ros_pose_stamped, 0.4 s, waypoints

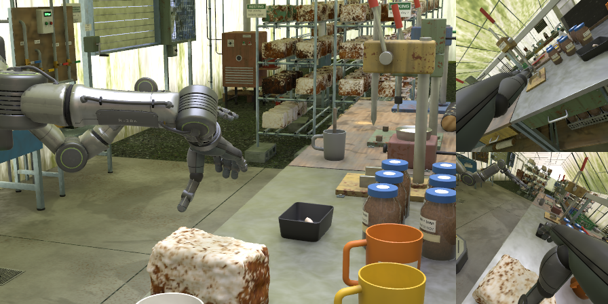R 437 -729 240, -5 23 -97, 74 66 12, 114, tips 18 -36 133, 25 153 127, 5 148 132, -15 147 129, -35 144 105. L 766 47 181, 35 -14 -93, -78 50 -37, 35, tips 66 -124 89, 32 -170 116, 5 -182 121, -21 -172 116, -47 -146 101. Camera -65 -1944 631, 41 88 -23, 91 -42 -2
right_pose: {position: {x: 0.4370, y: -0.7290, z: 0.2398}, orientation: {x: -0.403, y: -0.907, z: -0.097, w: 0.068}}
right_gripper: {position: 0.1142}
right_thumb: {thumb_x: 0.0179, thumb_y: -0.0361, thumb_z: 0.1332}
right_index: {index_x: 0.0252, index_y: 0.1535, index_z: 0.1266}
right_middle: {middle_x: 0.0051, middle_y: 0.1482, middle_z: 0.1324}
right_ring: {ring_x: -0.0149, ring_y: 0.1475, ring_z: 0.1287}
right_little: {little_x: -0.0350, little_y: 0.1444, little_z: 0.1046}
left_pose: {position: {x: 0.7663, y: 0.0471, z: 0.1813}, orientation: {x: -0.478, y: 0.857, z: -0.149, w: 0.120}}
left_gripper: {position: 0.0351}
left_thumb: {thumb_x: 0.0657, thumb_y: -0.1235, thumb_z: 0.0885}
left_index: {index_x: 0.0318, index_y: -0.1704, index_z: 0.1156}
left_middle: {middle_x: 0.0053, middle_y: -0.1825, middle_z: 0.1212}
left_ring: {ring_x: -0.0207, ring_y: -0.1723, ring_z: 0.1161}
left_little: {little_x: -0.0471, little_y: -0.1465, little_z: 0.1009}

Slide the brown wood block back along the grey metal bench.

right_pose: {position: {x: 0.4366, y: -0.7280, z: 0.2426}, orientation: {x: -0.403, y: -0.907, z: -0.100, w: 0.069}}
right_thumb: {thumb_x: 0.0176, thumb_y: -0.0351, thumb_z: 0.1341}
right_index: {index_x: 0.0252, index_y: 0.1494, index_z: 0.1292}
right_middle: {middle_x: 0.0051, middle_y: 0.1469, middle_z: 0.1337}
right_ring: {ring_x: -0.0149, ring_y: 0.1471, ring_z: 0.1289}
right_little: {little_x: -0.0352, little_y: 0.1429, little_z: 0.1060}
left_pose: {position: {x: 0.7663, y: 0.0465, z: 0.1810}, orientation: {x: -0.478, y: 0.857, z: -0.149, w: 0.120}}
left_gripper: {position: 0.0352}
left_thumb: {thumb_x: 0.0662, thumb_y: -0.1236, thumb_z: 0.0886}
left_index: {index_x: 0.0317, index_y: -0.1705, index_z: 0.1155}
left_middle: {middle_x: 0.0053, middle_y: -0.1824, middle_z: 0.1213}
left_ring: {ring_x: -0.0206, ring_y: -0.1719, ring_z: 0.1162}
left_little: {little_x: -0.0475, little_y: -0.1464, little_z: 0.1006}
